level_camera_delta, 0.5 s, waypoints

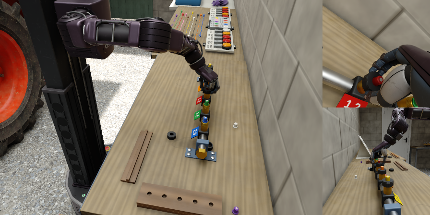R 198 546 859, -1 100 1, 92 1 -39, 27, tips 10 19 104, 21 58 105, 5 60 105, -8 34 53, -18 33 49. Base. Camera 1495, 0 60 80, 100 0 0

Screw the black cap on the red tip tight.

R499499499500508500484t507515497i497491498m499492498r500500496l500500497 B500500500
